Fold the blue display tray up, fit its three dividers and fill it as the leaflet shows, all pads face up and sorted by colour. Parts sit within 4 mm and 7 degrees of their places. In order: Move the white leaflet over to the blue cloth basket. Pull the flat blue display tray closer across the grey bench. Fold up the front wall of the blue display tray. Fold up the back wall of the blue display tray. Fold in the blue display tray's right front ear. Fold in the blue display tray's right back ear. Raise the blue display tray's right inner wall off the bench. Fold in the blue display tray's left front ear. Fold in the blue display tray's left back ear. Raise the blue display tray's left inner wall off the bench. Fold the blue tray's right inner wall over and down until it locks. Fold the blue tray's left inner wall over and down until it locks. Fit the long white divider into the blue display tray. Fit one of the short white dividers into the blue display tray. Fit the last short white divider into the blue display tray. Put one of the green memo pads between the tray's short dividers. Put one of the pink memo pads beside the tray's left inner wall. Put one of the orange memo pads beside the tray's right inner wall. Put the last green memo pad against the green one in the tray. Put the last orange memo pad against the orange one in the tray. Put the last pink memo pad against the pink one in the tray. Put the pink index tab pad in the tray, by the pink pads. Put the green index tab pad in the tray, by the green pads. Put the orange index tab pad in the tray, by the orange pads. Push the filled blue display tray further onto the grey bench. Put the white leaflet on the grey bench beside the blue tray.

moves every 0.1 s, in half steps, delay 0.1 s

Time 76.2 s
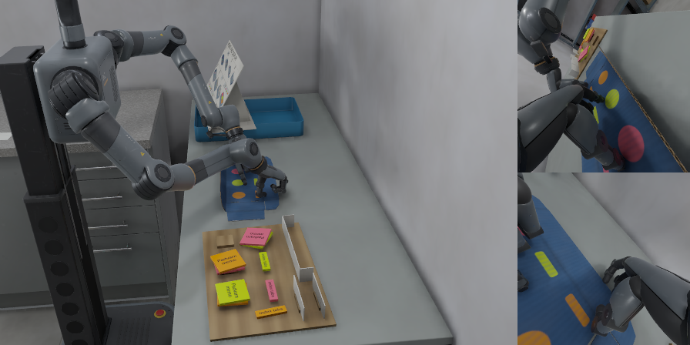C528 R504725630498600498591503541026t517518607i527576609m506544575r487540567e424666554 L481722666532595504483502599071t517512621i529392623m506456575r487460567e414617731

hold
hold
hold
Ri499490497
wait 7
Li500501500
Li500501500
Li500501500
Li500501500
Li500501500
Li500501500
Ri499490496 Li500501500
Li500501500
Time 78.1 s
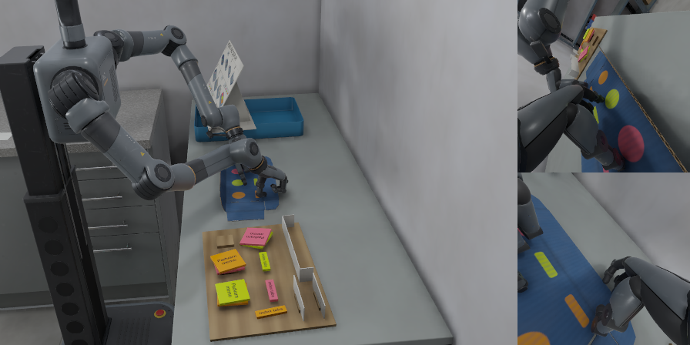C528 R504725630498600498591503541026t517518607i527575609m506544575r487540567e424666554 L481722666532595504484502599071t517512621i529392623m506456575r487460567e415617731

Li500501500
Ri499490497 Li500501500
Li500501500
Li500501500
Ri499491498 Li500501500
Li500501500
Li500501500
Li500501500
Li500501500
Li500501500
Li500501500
Li500501500
Li500501500
Ri499492498 Li500501500
Li500501500
Li500501500
Li500501500
Li500501500
Li500501500
Li500501500
Li500501500
Li500501500
Ri499492499 Li500501500
hold
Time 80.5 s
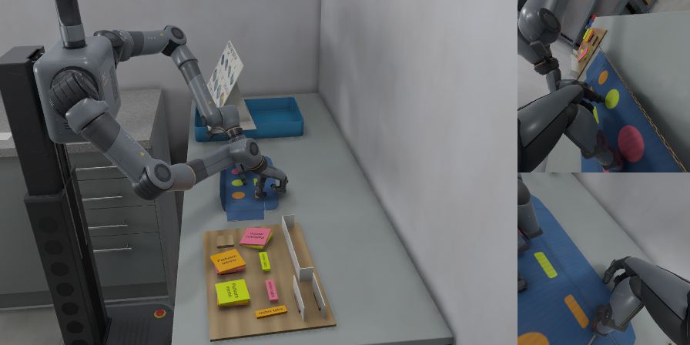C528 R504725630498600498591503541025t517518607i527575609m506544575r487540567e424666554 L481722666532595504484502599071t517512621i529392623m506456575r487460567e415617731

hold
hold
Ri499492498
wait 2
Ri499493497
hold
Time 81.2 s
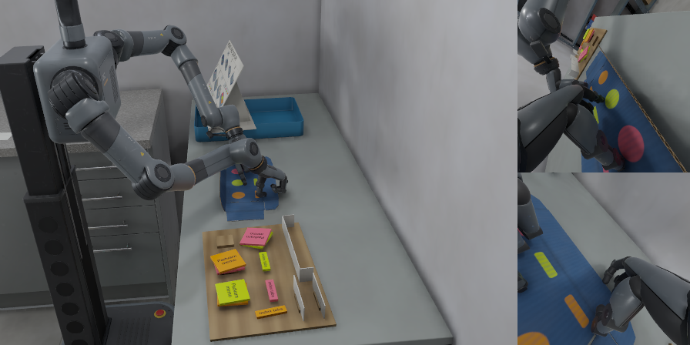C528 R504725630498600498591503541025t517518607i527575609m506544575r487540567e424666554 L481722666532595504484502599071t517512621i529392623m506456575r487460567e415617731

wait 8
Li500502500
hold
hold
hold
R494508498
R492506498
R490504498i499492498
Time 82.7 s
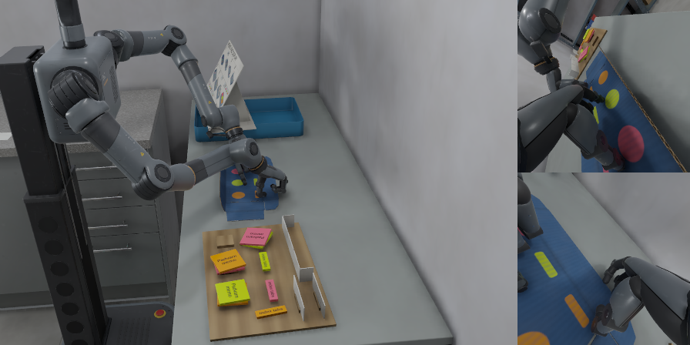C528 R504725630498600498591503541026t517518607i527576609m506544575r487540567e424666553 L481722666532595504484502599071t517512621i529392623m506456575r487460567e415616731

R488504498
Ri499490498
R492508500
Ri499489497 Li500501500
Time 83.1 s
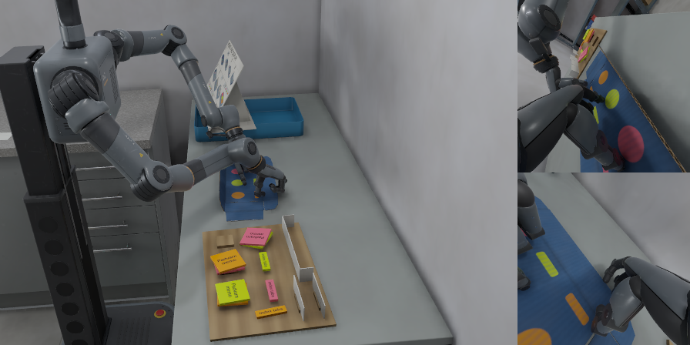C528 R503724630498600498591503541027t517518607i527578610m506544575r487540567e423666553 L481722665532595504484502599071t517512621i529392623m506456575r487460567e415616731

Ri499488497
hold
Ri499487496 L500532510
hold
Ri499487496 L502532510
hold
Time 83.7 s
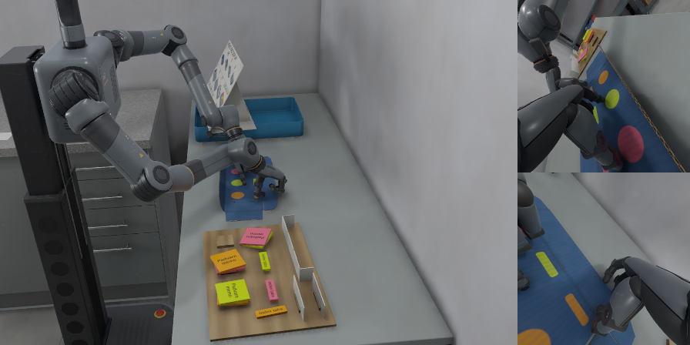C528 R503724629498600498591503541026t517518607i527576609m506544575r487540567e423666553 L481722665532595503484502599071t516512621i529392623m506456575r487460567e415616731

Ri499487496
Ri499487496 Lt508496501
hold
Ri499487496
Ri499487496
Lt509496501i500502500
Ri499487496 Lt509497501i500502500
Ri499487496 Li500502500
Li500502500
Ri499487496 Li500502500
Li500502500
Lt509496501i500502500
Li500502500
Li500502500
Lt509497501i500502500
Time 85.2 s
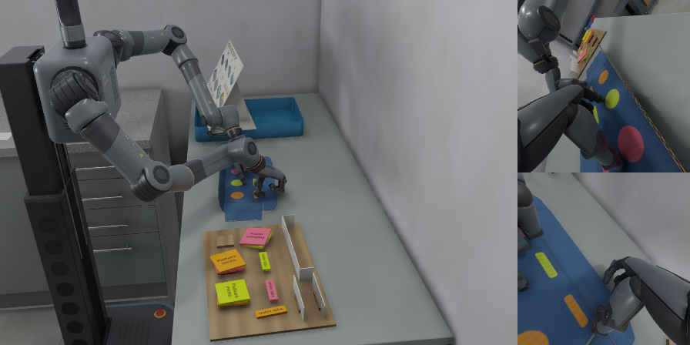C528 R503724629498600498591503541025t517518607i527575609m506544575r487540567e423666553 L481722665532595503485502599071t517512621i529392623m506456575r487460567e415616731

Li500502500
Li500502500
Li500502500
Lt510496501i500502500
Li500502500
R492508502 Lt510497501i500502500
R492504502 Li500502500
R490500502 Li500502500
R490498502 Li500502500
R490500502 Li500502500
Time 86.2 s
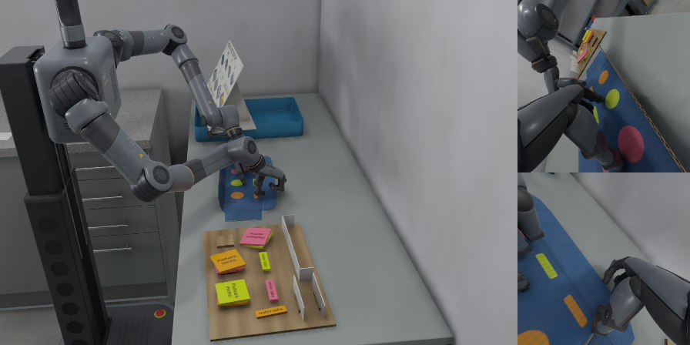C528 R503723629498600498591502541025t517518607i527575609m506544575r487540567e423666552 L481722665532595503485502599071t517512621i529393623m506456575r487460567e415616730

hold
R492508502i499488495
hold
Ri499489496
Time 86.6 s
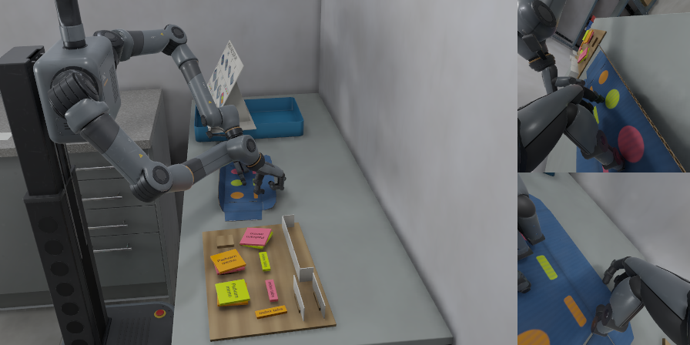C528 R503722630498600498591502541025t517518607i526574608m506544575r487540567e423666552 L481722665532595503485502599071t517512622i529393623m506456575r487460567e415616730

hold
Ri499490497
hold
hold
Ri499491498
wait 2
Ri499491498
Li500501500
Ri499492498
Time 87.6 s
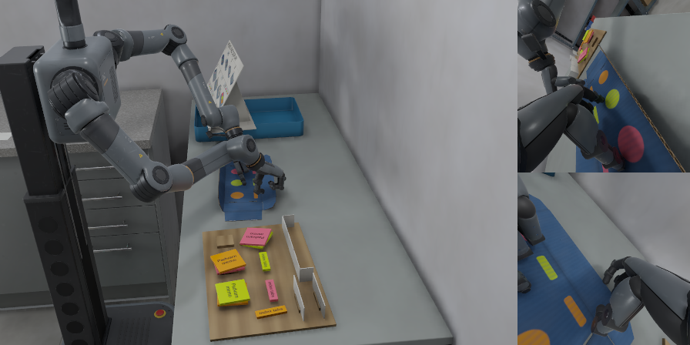C528 R503722630498600498591502541025t517518607i526574608m506544575r487540567e423666552 L481722665532595503485502599071t517512622i529392623m506456575r487460567e415616730

hold
hold
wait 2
Ri499492499
hold
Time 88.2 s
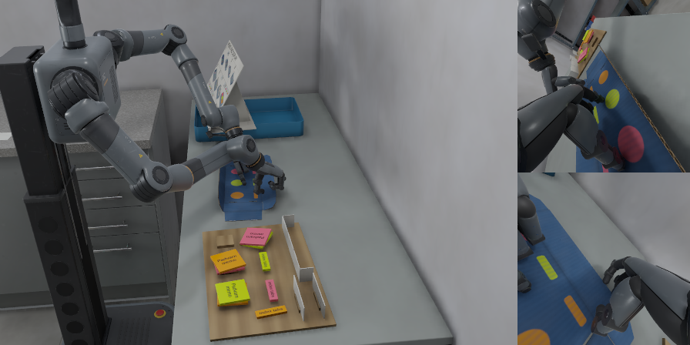C528 R503722630498600498591502541025t517518607i526574609m506544575r487540567e423666552 L481722665532595503485502599071t517512622i529392623m506456575r487460567e415616730

hold
R494510502
Ri499492498
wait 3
R492506502
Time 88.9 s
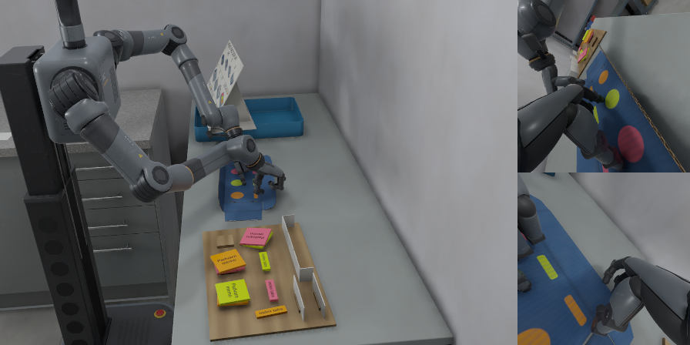C528 R502722629498600498591502541026t517518607i527575609m506544575r487540567e423666552 L481722665532595503485502599071t517512622i529392623m506456575r487460567e415616730

R488500502i499492497
R484494502
R482490503i499491497
R476488503
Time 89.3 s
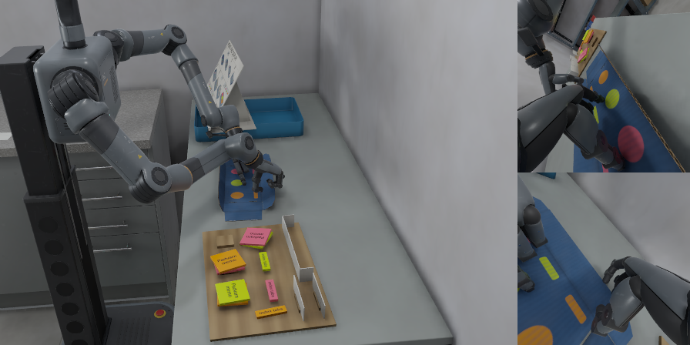C528 R501718629498600498591502541026t517518607i527575609m506544575r487540567e423666550 L481722665532595504485502599071t517512622i529392623m506456575r487460567e415616730

R472490501 Li500502500
R466494499 Li500502500
R462498497 Li500502500
R458506497i500496500 Li500502500
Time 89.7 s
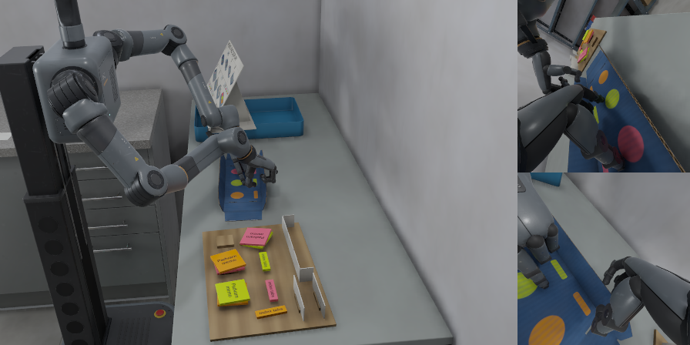C528 R494714629498600499591502541023t517518607i526570607m506544575r487540567e419668547 L481722665532595504484502599071t517512622i529392623m506456575r487460567e415616730

R458510497i500498501 Li500502500
R462514497i500500501 Li500502500
R468518499i500501501 Li500502500
R476520501 Li500502500
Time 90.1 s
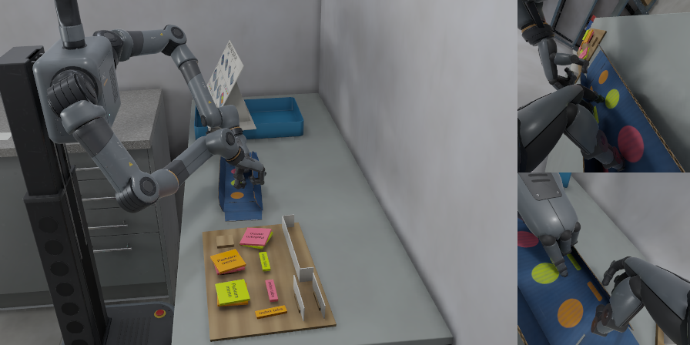C528 R485716629498600498591503541024t517518607i526572609m506544575r487540567e414670544 L481722665532595504484502599071t517512622i529392623m506456575r487460567e415616730

R482520501i500501500 Li500502500
R492516500 Li500502500
R496514502 Li500502500
Ri500500501 Li500502500
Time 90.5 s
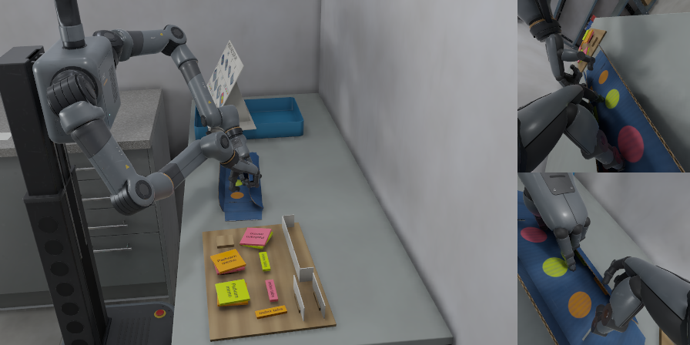C528 R482718628498600498591502541025t517518607i526574608m506544575r487540567e412671543 L481722665532595504484502599071t517512622i529392623m506456575r487460567e415616731

R500510502 Li500502500
Li500502500
Li500502500
Li500502500
Li500502500
Ri500500501 Li500502500
Li500502500
Li500502500
Li500502500
Li500502500
Li500502500
Li500502500
Li500502500
Li500502500
Li500502500
Ri500500502 Li500502500
Li500502500
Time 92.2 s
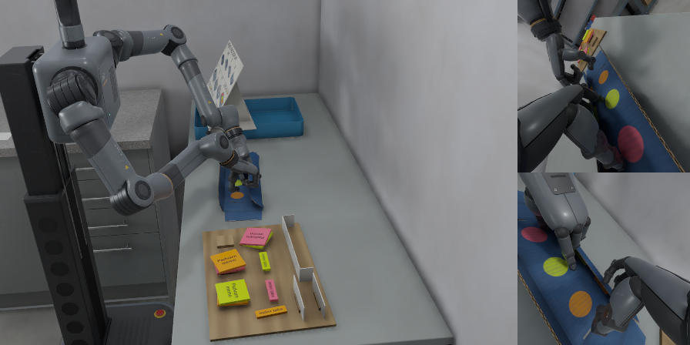C528 R482718628498600499591502541025t517518607i527575609m506544575r487540567e412671543 L481722665532595504484502599071t517512622i529392623m506456575r487460567e415616731

Li500502500
Li500502500
L504534512i500502500
Ri500501501 Li500502500
Li500502500
Li500502500
Li500502500
Li500502500
R504496504t500494504i501507505e510494498 Li500502500
R506472504t500489511i501515513
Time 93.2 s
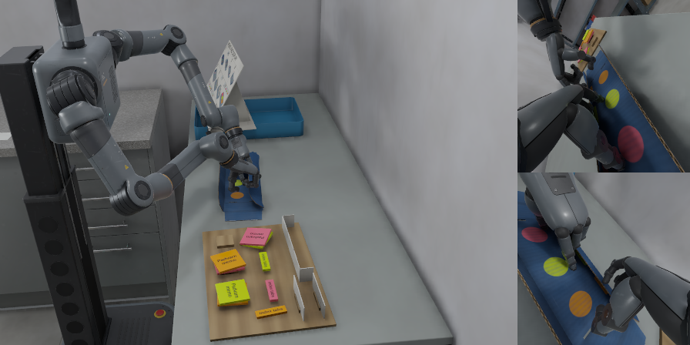C528 R482718628498600499591502541026t517518607i527576609m506544575r487540567e413671543 L481722665532595504484502599071t517512622i529392623m506456575r487460567e415616730

R508450500500498500500t499486514i501517515
R506442494502498496500t500484512i501517510
R498452490504498492500t500484506i501511503
R492474486508498488500t501486501i501509499
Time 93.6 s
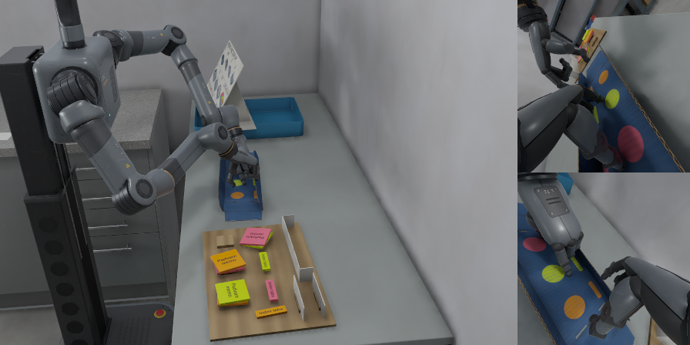C528 R481707628501600500591500542056t517500623i528599625m506544575r487540567e413669540 L481722665532595504484501599071t517512622i529392623m506456575r487460567e415616730

R487490482508498484500
R485494480508498484500t500494498 Lt509497500i500502500
R485496482510498484500 Li500502500
R485498482510498484500 Li500502500
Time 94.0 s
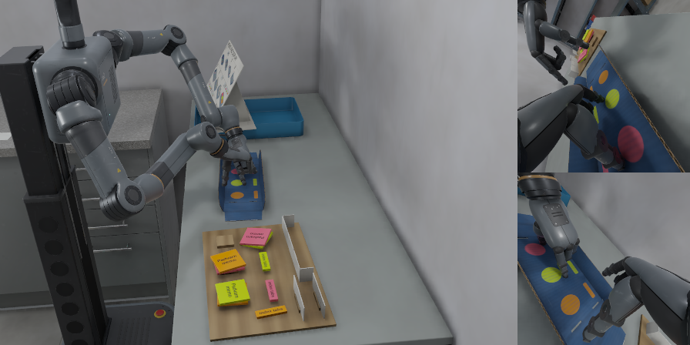C528 R477703624513599506589486543070t517488622i529605624m506544575r487540567e404670532 L481722665532595504484501599071t517512622i529392623m506456575r487460567e415616730

R485498482510498484500 Lt509496501
R485496482510498484500
R485498480508498484500e455496469 Li500503500
R485498482508498484500e453496471
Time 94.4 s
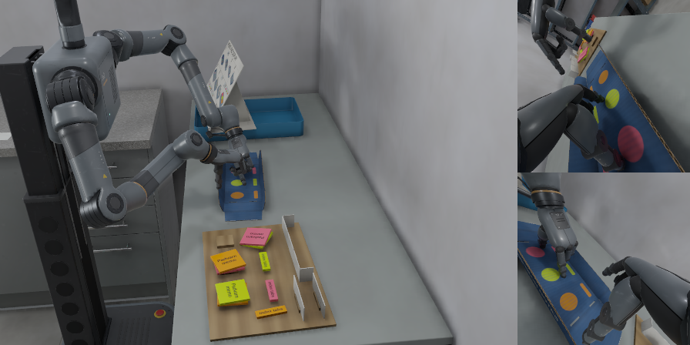C528 R473701620526596513586471543072t517487622i529605624m506544575r487540567e394670525 L481722665532595504484501599071t517512621i529392623m506456575r487460567e415616731

R485498482509498482500e447496478
R487498482509498482500
R487498482510498484500
R487498482510498484500
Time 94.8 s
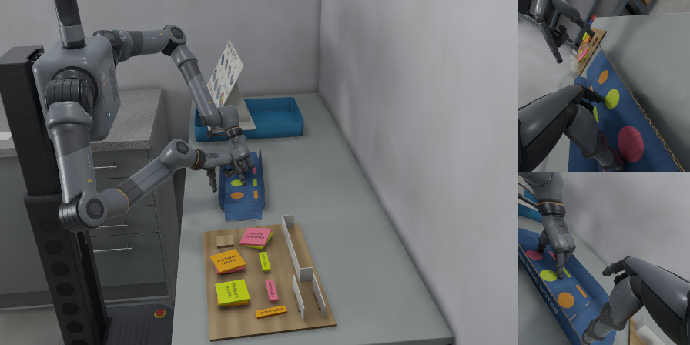C528 R469699616539590520580457542072t517487622i529605624m506544575r487540567e382669521 L481722665532595504484501599071t517512621i529392623m506456575r487460567e415616730

R494512486508498488500
R506538494
R516554500
R520556503
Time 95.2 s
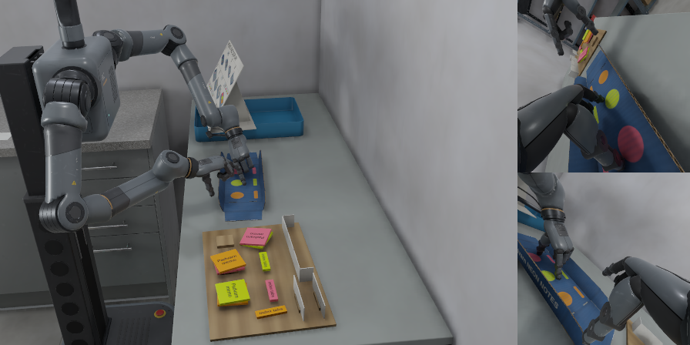C528 R467704613545586524576449541072t517487622i529605624m506544575r487540567e374671522 L481722665532595504484501599071t517512621i529392623m506456575r487460567e415616730

R524544503500502500500
R530524503e516508512
R536508505e532502503
R540502507e534502503
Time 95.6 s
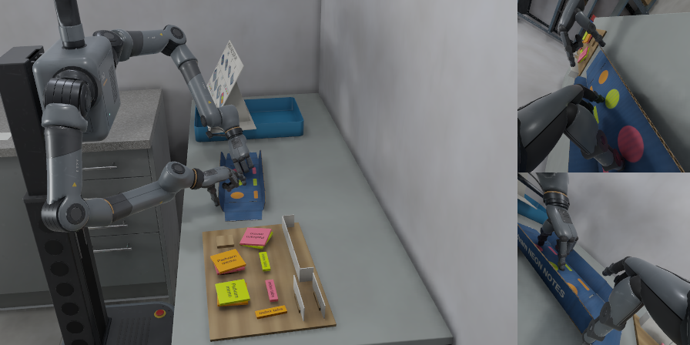C528 R472710614545586524576449540072t517487622i529605624m506544575r487540567e376673526 L481722665532595504484501599071t517512621i529392623m506456575r487460567e415616730

R542498511498500502500e540502505
R543498517496500504500t500501501
R543498525494500510500
R541502533491500520500
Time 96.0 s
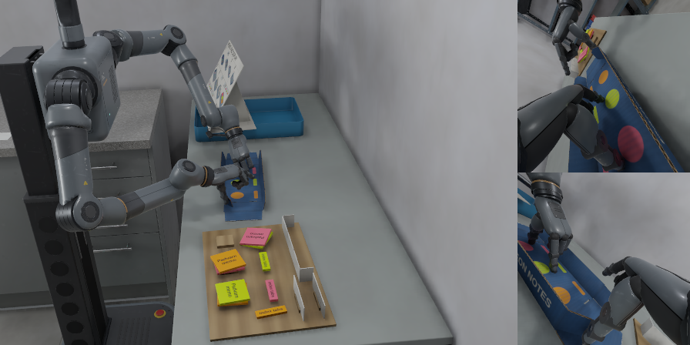C528 R480710617543587522577451541073t517486621i529605624m506544575r487540567e388673527 L481722665532595504484501599071t517512621i529392623m506456575r487460567e415616731

R535504537487500526500
R527504541485500528500t500502501
R515504544487498524500e571486528
R501502544492498514500e543494529
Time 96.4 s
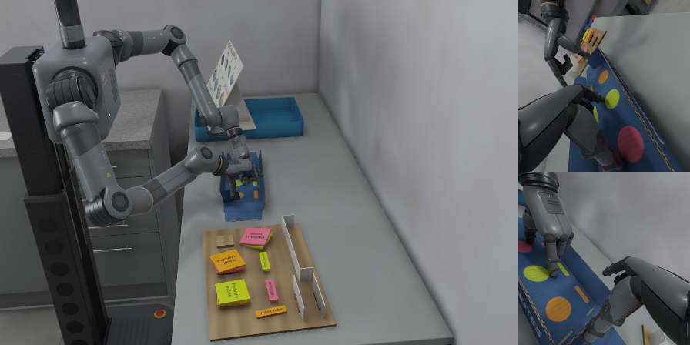C528 R485710625527595514584470545071t517488622i529605624m506544575r487540567e406670532 L481722665532595504484501599071t517512621i529392623m506456575r487460567e415616731

R493500538496500506500
R491502530
R491504522
R488506516t500499500
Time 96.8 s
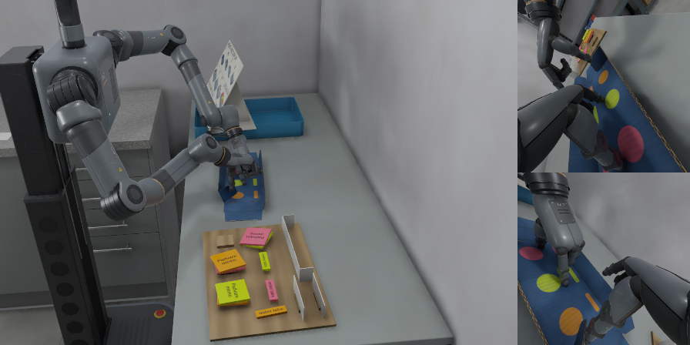C528 R482710632523597511585475546070t517488622i529605624m506544575r487540567e408671537 L481722665532595504484501599071t517512621i529392623m506456575r487460567e415616730

R488506512 Lt508496501
R488506510t501499500
R492500508
R494492506
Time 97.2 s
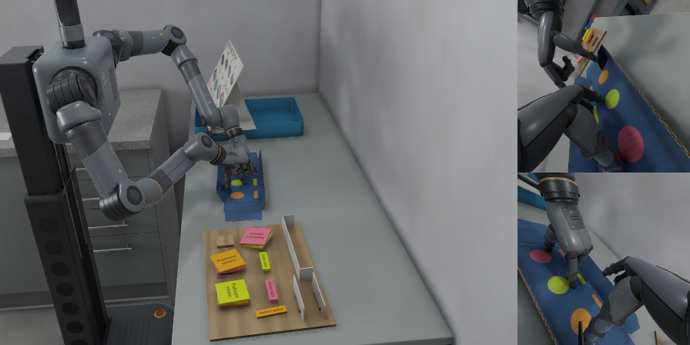C528 R478710635523597511585475546071t517488622i529605624m506544575r487540567e406672538 L481722665532595504484501599071t517512621i529392623m506456575r487460567e415616730

R500478502
R510462496500500502500
R521462481496500510500t500499500
R535478457489500522500 Li499503500
